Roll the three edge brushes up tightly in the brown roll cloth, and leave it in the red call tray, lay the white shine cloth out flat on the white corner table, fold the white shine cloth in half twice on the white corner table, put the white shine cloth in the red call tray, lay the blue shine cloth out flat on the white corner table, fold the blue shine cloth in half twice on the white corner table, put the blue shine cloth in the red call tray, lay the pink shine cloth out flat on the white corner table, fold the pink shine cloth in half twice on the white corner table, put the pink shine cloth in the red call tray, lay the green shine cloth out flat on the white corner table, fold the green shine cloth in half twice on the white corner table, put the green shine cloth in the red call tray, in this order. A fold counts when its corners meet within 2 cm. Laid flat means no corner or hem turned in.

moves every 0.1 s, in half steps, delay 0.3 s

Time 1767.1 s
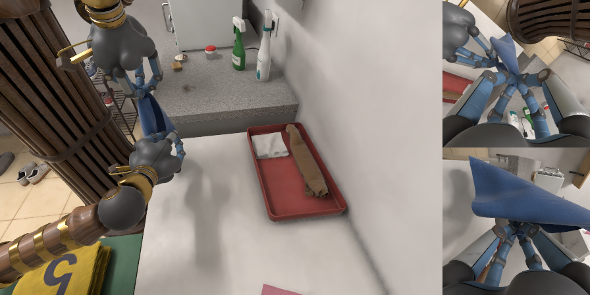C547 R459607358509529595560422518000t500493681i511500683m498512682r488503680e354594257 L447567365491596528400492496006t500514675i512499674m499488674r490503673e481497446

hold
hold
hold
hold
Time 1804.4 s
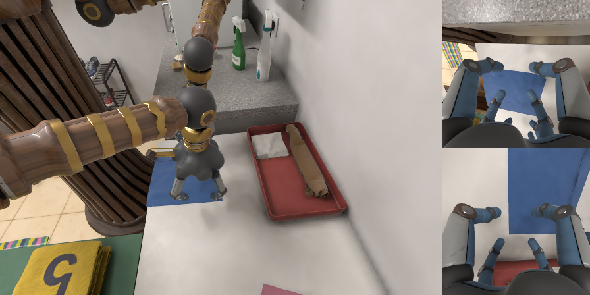C547 R479627331491600503563503578097t500441679i558500679m500558679r442500679e406531264 L471622382480598503562510578080t500550679i550500679m500450678r450500679e492525480

R464514523498500494500e494504496
R466512521498500496500e496506496
R468512521500500496500e498504498
R472512520500500496500e500504500
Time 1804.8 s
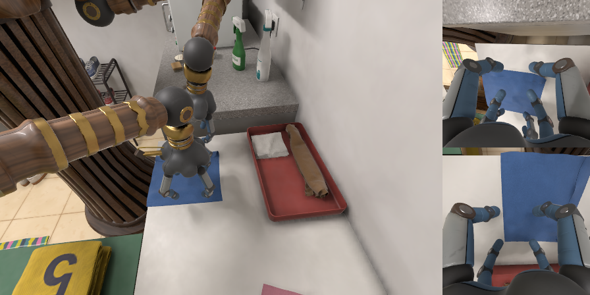C547 R471630335496600501563501578099t500441679i560500679m500560679r440500679e403530263 L471622382480598503562510578080t500550679i550500679m500450678r450500679e492525480

R475510518498500496500e502510500 L498500502
R481508514e504510502
R485504509500500498500
R491502507
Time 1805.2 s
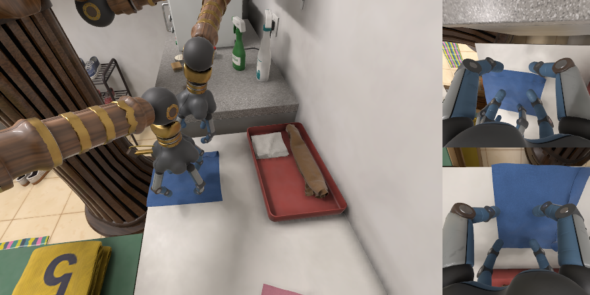C547 R465633339500600500563500577099t500441679i560500679m500560679r440500679e402531262 L471622382480598503562510578080t500550679i550500679m500450678r450500679e492525480

hold
hold
hold
hold
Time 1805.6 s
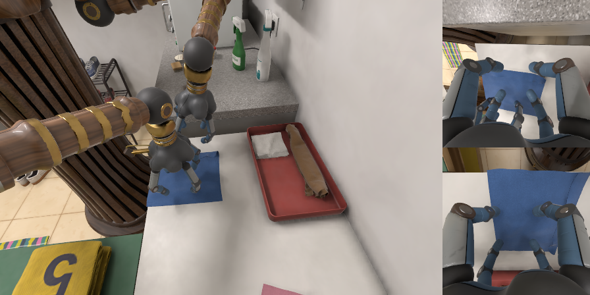C547 R463634340500600500563500577099t500441679i560500679m500560679r440500679e402531262 L471622382480598503562510578080t500550679i550500679m500450678r450500679e492525480

hold
L498498504
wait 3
Re502516500
Re495538492
Re493556493
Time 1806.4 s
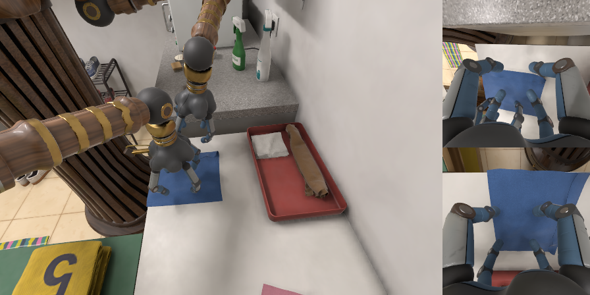C547 R463634340500600500563500577099t500441679i560500679m500560679r440500679e402531262 L471622382480598503562510578080t500550679i550500679m500450678r450500679e492525481

Re493558493 Le500508498
Re494558494 Le502506498
Re496552498
hold
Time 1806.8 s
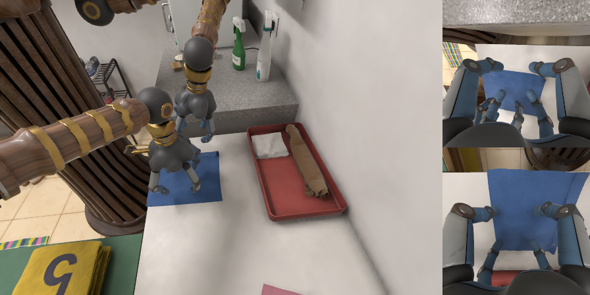C547 R463634340500600500563500577099t500441679i560500679m500560679r440500679e400541260 L471623382480598503562510578080t500550679i550500679m500450678r450500679e492525481

hold
hold
hold
R498502502 L500502500
